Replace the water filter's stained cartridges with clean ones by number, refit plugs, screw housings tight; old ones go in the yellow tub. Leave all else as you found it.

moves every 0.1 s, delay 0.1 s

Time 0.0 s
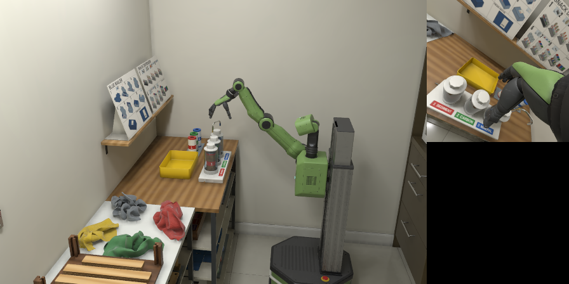C522 R511701856500600500402500517096t515488623i521606624m504606625r487607622e580710856

hold
Rm500498500
Ri498500500m500481499r500489501
Ri496500500m500456485r500458494
Ri495500500m502444462r502436467
Rm502458456r503448447
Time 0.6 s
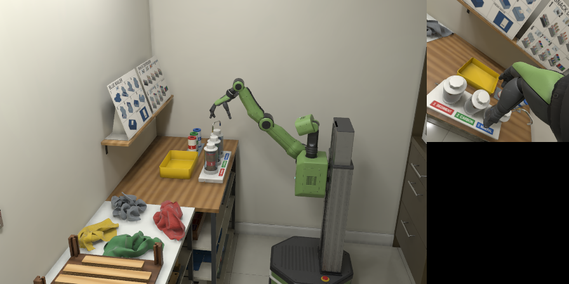C522 R511701856500600500402500517086t515488623i518605624m504573618r487578620e580710856

Ri498500500m502482468r502477457
Rm501496486r501496478
Rm500499494r500499493
Rm500500496r500500495
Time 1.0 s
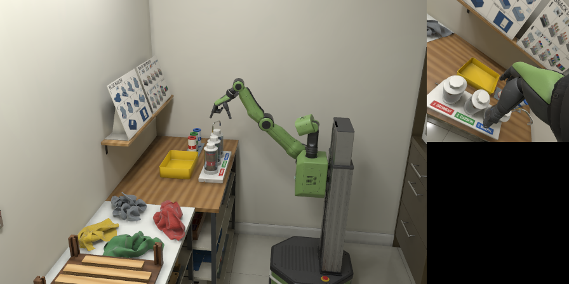C522 R511701856500600500402500517072t515488623i516605624m506544578r490540571e580710856

R500499500m500500497r500501496
R500496500e500496500
R500491500e499492500
R500487500e499488500
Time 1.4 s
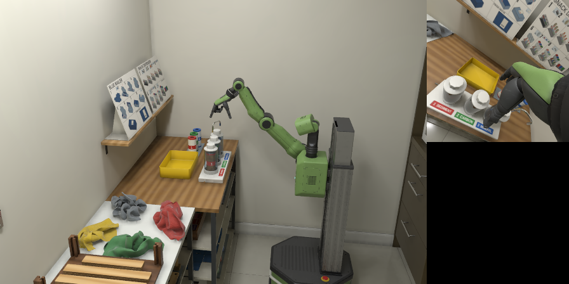C522 R511700856500600500402500517072t515488623i516605624m506544575r490540566e580709856

R500483500e499483500
R500479500e501478500
R500475500e506471499
R500472500e513464497
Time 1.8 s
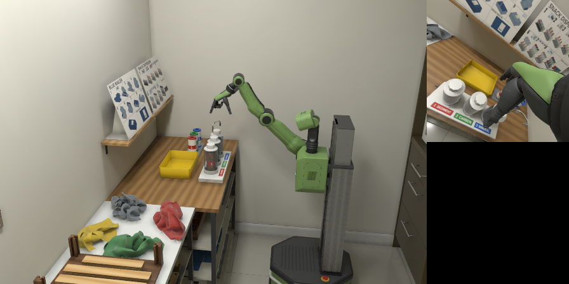C522 R511693856500600500402500518072t515488623i516605624m506544575r490540566e580702856

R500471499e512465498
R500473499e506471499
R498476500e500477500
R498476500e500477500
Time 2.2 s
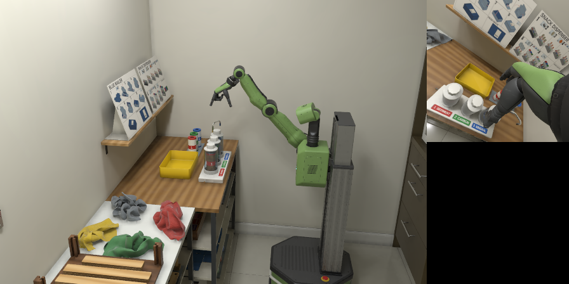C522 R511681856500600501402500518072t515488623i516605624m506544575r490540566e584689855

R499476500e500477500
R500475500e500477500
R500476500e500477500
R500476500e500477500
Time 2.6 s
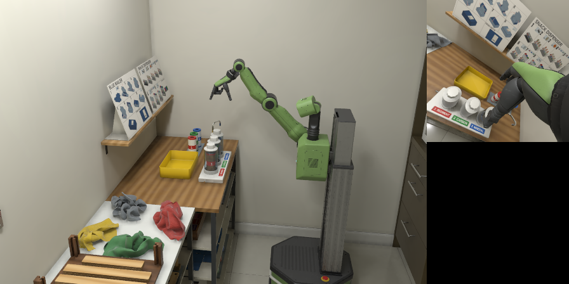C522 R511672856500600501402500518072t515488623i516605624m506544575r490540566e583679855

R500476500e501476500
R499475500e501476500
R499475500e501476500
R500475500e501476500
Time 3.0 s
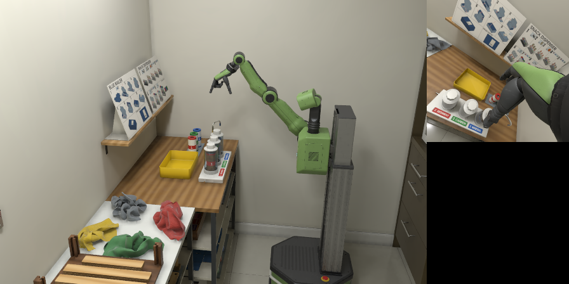C522 R511662856500600501402500518072t515488623i516605624m506544575r490540566e583669855

R500475500e500476500
R500476500e500477500
R499475499e502475500
R499476499e500476500
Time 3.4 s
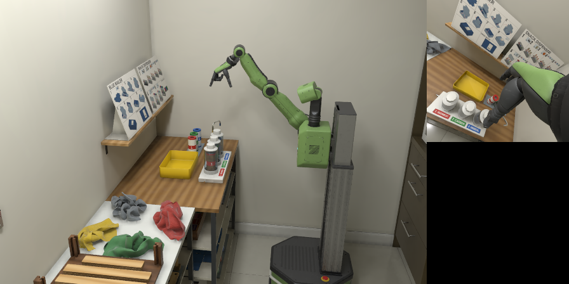C522 R511652856500600501402500518072t515488623i516605624m506544575r490540566e583659855

R500475499e500477500
R500476500e500477500
R500476500e499477500
R500476500e499478500
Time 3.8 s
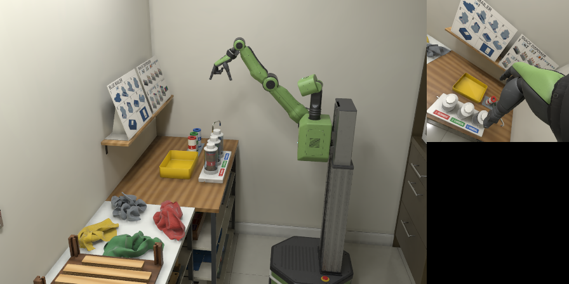C522 R511642856500600501402500518072t515488623i516605624m506544575r490540566e583649855

R499476500e500477500
R499476500e500476500
R500477500e497480501
R500481500e488489502
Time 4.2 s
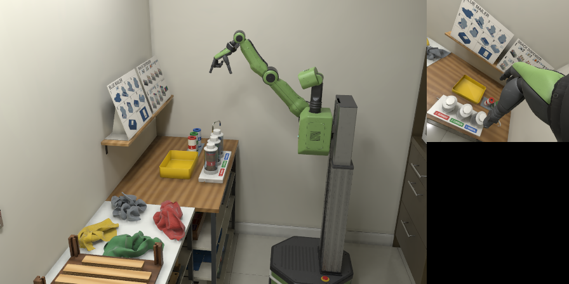C522 R511632856500600500402500518072t515488623i516605624m506544575r490540566e583639855

R499486500e488494502
R499491500e494494501
R500494500e500494500
hold
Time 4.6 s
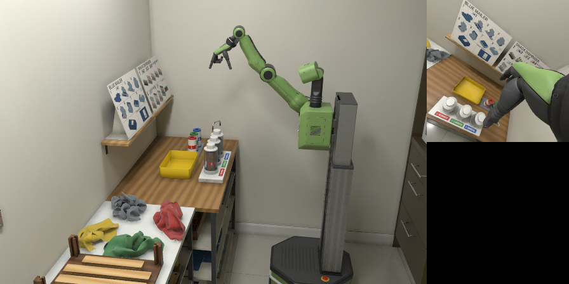C522 R511627856500600500402500517072t515488623i516605624m506544575r490540566e579635856

hold
hold
hold
hold
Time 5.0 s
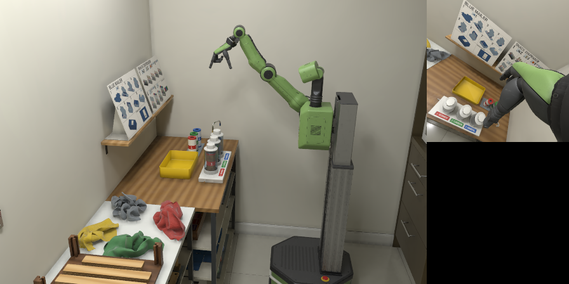C522 R511626856500600500402500517072t515488623i516605624m506544575r490540566e580635856

R501496500e500497500
R501492500e500492500
R500487500e500487500
R500484500e500484500
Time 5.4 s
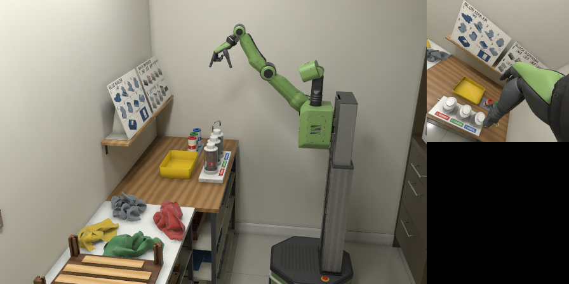C522 R511624856500600500402500517072t515488623i516605624m506544575r490540566e580633856

R500479500e502478500
R500476500e506472499
R500472500e512465498
R500472499e510466498
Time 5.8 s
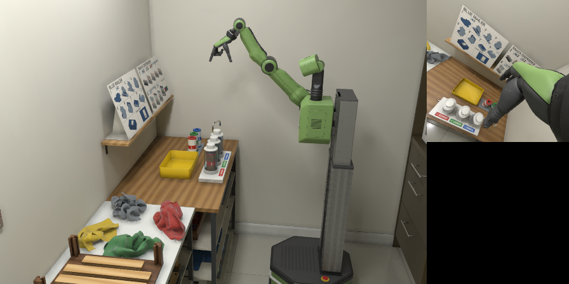C522 R511615856500600500402500518072t515488623i516605624m506544575r490540566e581624855

R500473499e505471499
R499475499e502475499
R499476500e500477500
R499475500e502475500
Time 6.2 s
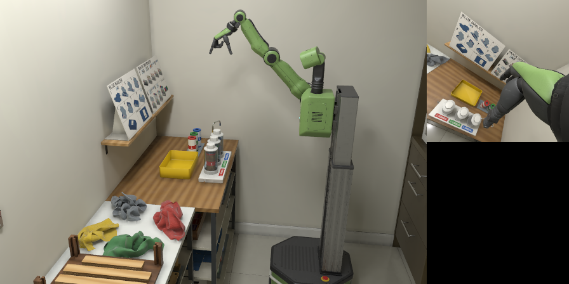C522 R511604856500600501402500518072t515488623i516605624m506544575r490540566e583612855

R500475500e501476500
R500475500e501476500
R500476500e500477500
R499476500e501476500
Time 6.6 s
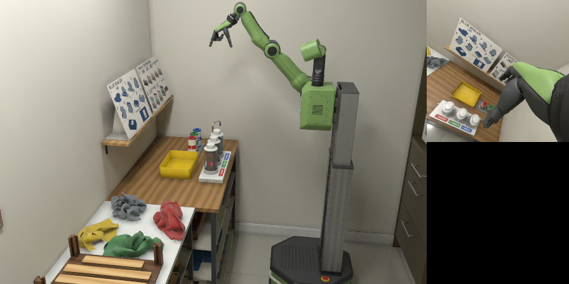C522 R511594856500600501402500518072t515488623i516605624m506544575r490540566e583602855

R499475500e501476500
R500475500e501476500
R500475500e501476500
R500475500e500476500
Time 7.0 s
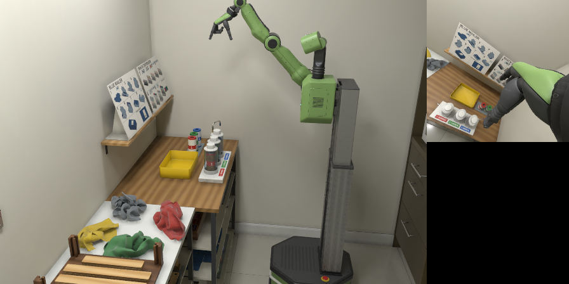C522 R511584856500600501402500518072t515488623i516605624m506544575r490540566e584591855

R499476500e500477500
R499477500e499478500
R499475500e501476500
R500476499e499477500
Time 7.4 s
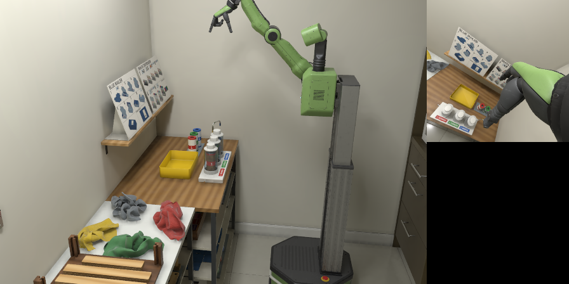C522 R511574856500600501402500518072t515488623i516605624m506544575r490540566e583582855

R500476499e499478500
R500475499e501476500
R499474500e502475500
R500476500e500477500
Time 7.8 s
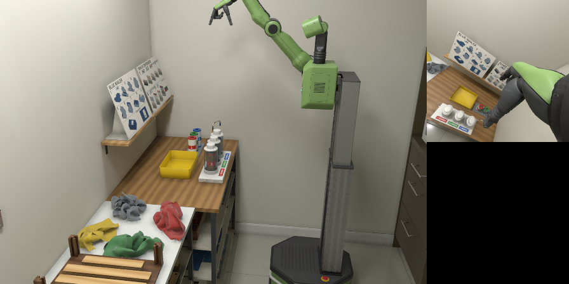C522 R511564856500600501402500518072t515488623i516605624m506544575r490540566e583572855

R500476500e499477500
R500477500e497480501
R499480500e491487502
R499485500e487493502
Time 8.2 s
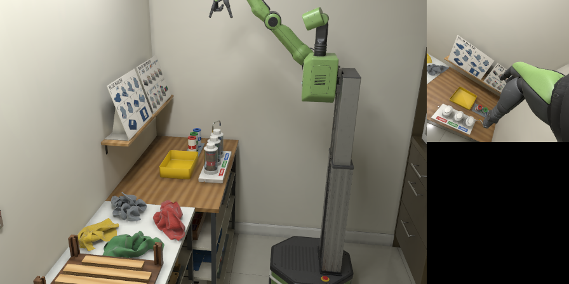C522 R511555856500600500402500518072t515488623i516605624m506544575r490540566e583562855

R499489500e493494501
R500494500e498495500
R501497500e501497500
hold
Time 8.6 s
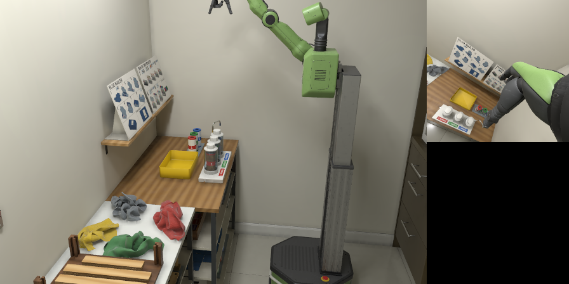C522 R511551856500600500402500517072t515488623i516605624m506544575r490540566e579560856

hold
hold
hold
B500500498
B500500491
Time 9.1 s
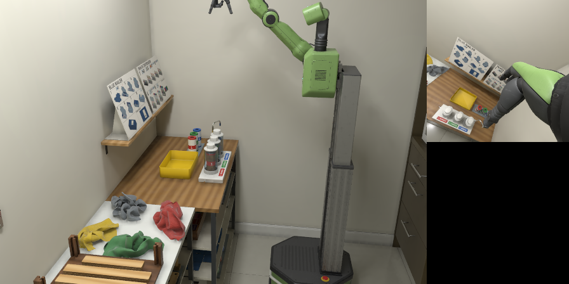C522 R511551856500600500402500517072t515488623i516605624m506544575r490540566e580559856

B500500477
B500500461
R502500503 B500500448
B500500438
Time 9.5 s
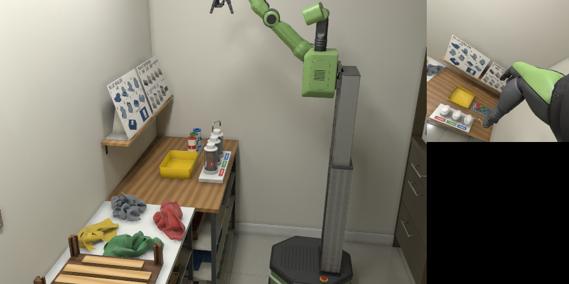C522 R514551864500600500403500523072t515488623i516605624m506544575r490540566e583559860

B500500430
R501499501 B500500424
B500500422
B500500423
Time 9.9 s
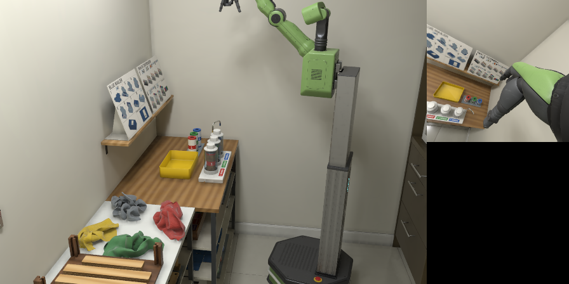C522 R527551891500600500409500541072t515488623i516605624m506544575r490540566e593560873

B500500427
B500500434
R499500499 B500500444
B500500457
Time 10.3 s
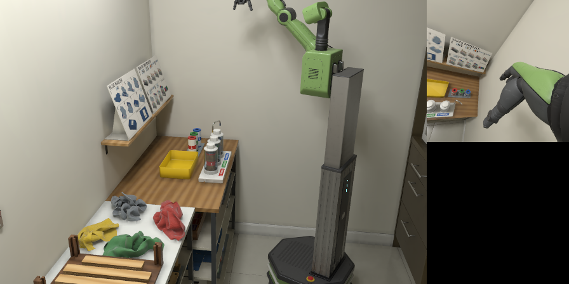C522 R548551916500600500420500560072t515488623i516605624m506544575r490540566e608560884

R498500498 B500500470
B500500485
R497500498 B506500496
B518500501
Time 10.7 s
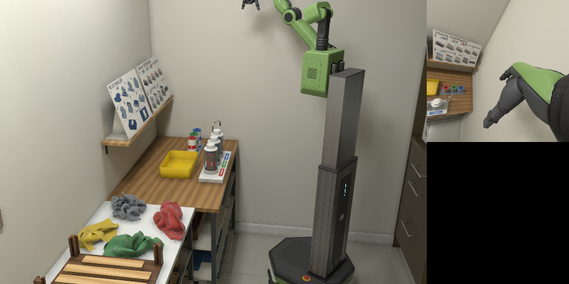C522 R559551925500600500426500567072t515488623i516605624m506544575r490540566e615560888

B534500501
B548500501
B556500501
B557500500
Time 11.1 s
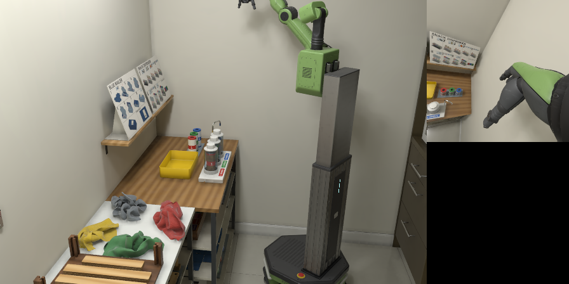C522 R550550931500600500426499567072t515488623i516605624m506544575r490540566e606559896

B551500500
B540500500
B525500500
B509500501
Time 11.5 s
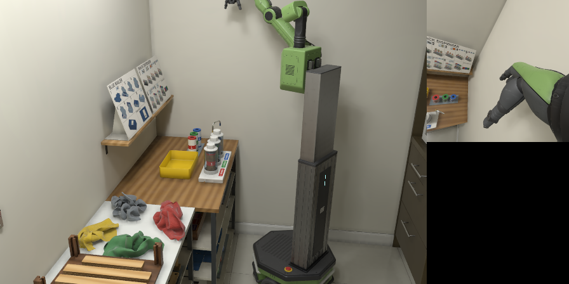C522 R531552948501600499426501567072t515488623i516605624m506544575r490540566e591559910

B500500506
B498500516
B499500527
R495501500 B500500537
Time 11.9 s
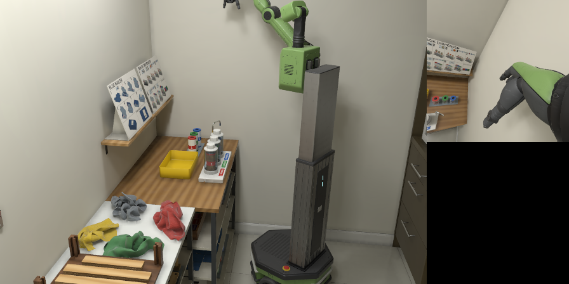C522 R530550946500600500425500566072t515488623i516605624m506544575r490540566e588559911

B500500545
R496501499 B501500554
B500500561
B500500568
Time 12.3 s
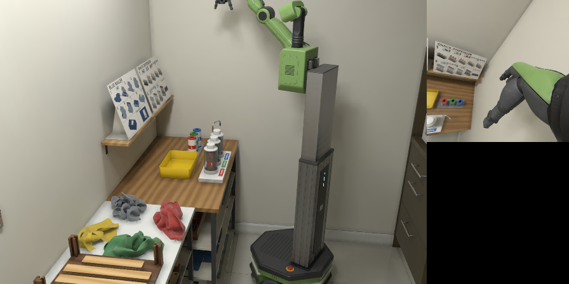C522 R515551934500600500417500556072t515488623i516605624m506544575r490540566e578559905

R501499498 B500500573
B500500578
B500500581
B500500584
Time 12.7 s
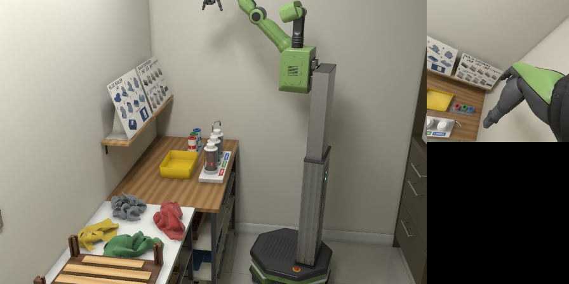C522 R498551908500600500407500538072t515488623i516605624m506544575r490540566e564559893

B500500585
B500500586
B500500585
B500500583
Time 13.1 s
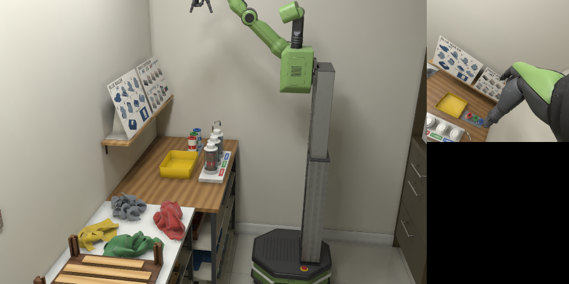C522 R483551875500600500401500514072t515488623i516605624m506544575r490540566e552559876

R500500500 B500500579
B500500574
B500500568
B500500562
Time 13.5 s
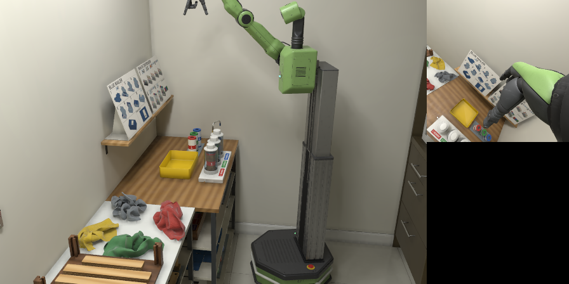C522 R477551840500600500400500491072t515488623i516605624m506544575r490540566e544559858

B500500555
B500500547
R500500501 B500500538
R500500502 B500500528
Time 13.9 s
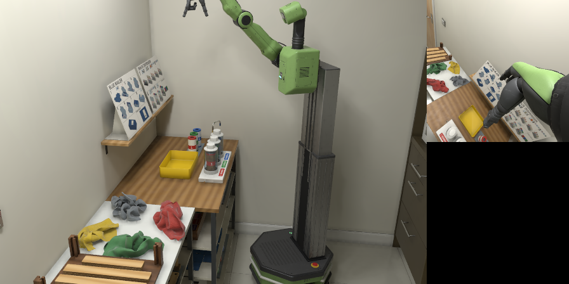C522 R478551816500600500403500475072t515488623i516605624m506544575r490540566e541559844

B500500519
hold
R500500502
hold
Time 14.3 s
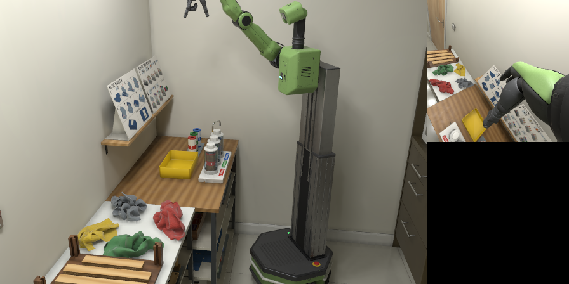C522 R479551807500600500405500469072t515488623i516605624m506544575r490540566e540559839

hold
hold
hold
R489515496500499499500t500502501i500498501
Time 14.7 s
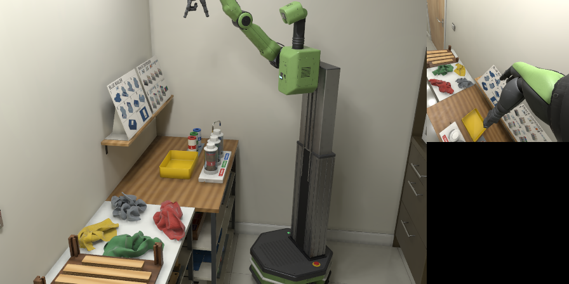C522 R479551808500600500405500469072t515488623i516605624m506544575r490540566e540560839

R478532493500498499500t500505501i500496501
R470547492500498498500
R468553492500498498500t500503501i500496501
R471558494500497498500t500502501i500498501
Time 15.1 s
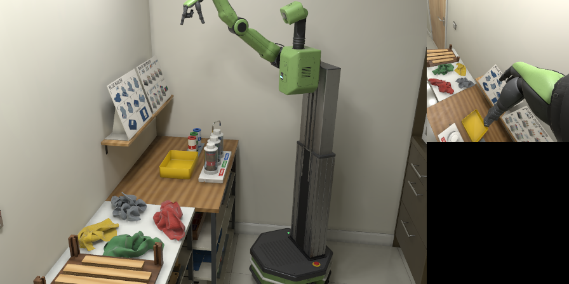C522 R473561806501600500405501467067t515491624i516602625m506544575r490540566e532570837

R477559495
R483559497500498499500
R486560499500498499500
R489562501499499499500
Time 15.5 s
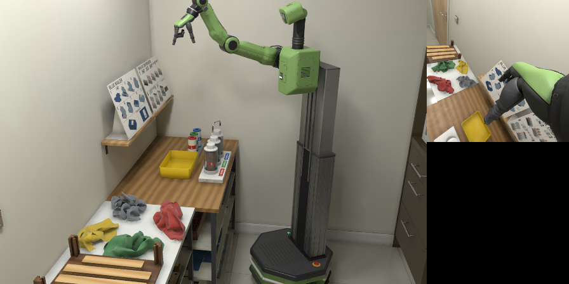C522 R462586804503600500407503464064t515493625i516600626m506544575r490540566e522594835

R492563502
R497563505499499500500
R501562507
R506562508499500500500
